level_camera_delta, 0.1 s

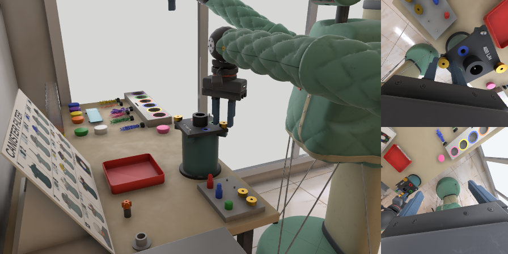R -63 22 1178, 0 100 0, -2 0 100, 110. L 88 315 835, 0 100 1, -85 0 52, 32. Base. Camera 481, 0 37 93, 100 1 0

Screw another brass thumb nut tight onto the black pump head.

R500500500 L500500500499500500484 B500500500
